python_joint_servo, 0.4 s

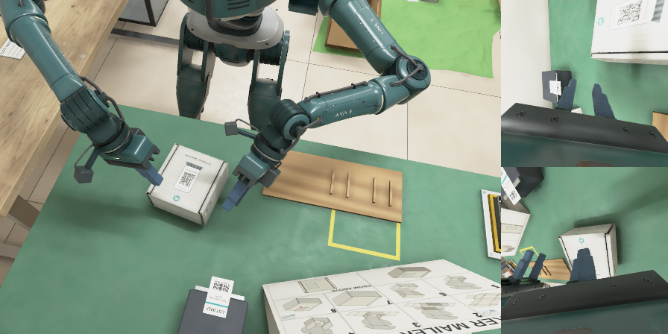R joints 100 20 -104 74 -64 62 -125, 556 -6 141, 6 42 -91, -13 -90 -43, 0. L joints 63 52 -64 109 58 -56 -55, 561 161 126, 61 -37 -70, -68 21 -71, 30. Torso joints 361. Base. Camera 849 246 829, -47 -9 -88, -23 97 3
right.servo_j([1.742, 0.347, -1.810, 1.284, -1.115, 1.075, -2.175])
right.gripper.move(0.000)
left.servo_j([1.094, 0.906, -1.119, 1.905, 1.004, -0.982, -0.954])
left.gripper.move(0.030)
torso.move(0.361)
base.move(0.000, 0.000, 0.000)

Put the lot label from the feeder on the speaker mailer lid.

right.servo_j([1.742, 0.348, -1.811, 1.286, -1.117, 1.073, -2.173])
left.servo_j([1.108, 0.816, -1.120, 1.574, 1.001, -0.780, -1.223])
